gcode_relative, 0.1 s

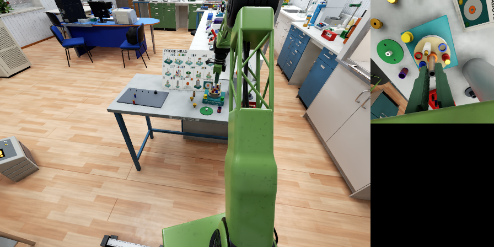R 918 -247 142, 0 0 -100, 85 -53 0, 13. Base. Camera 20 176 679, 71 -16 -69, -22 -97 0

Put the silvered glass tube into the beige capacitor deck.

G91 G1 X0.0 Y-0.2 Z-2.7 A0.0 B0.0 C0.0 S9.9
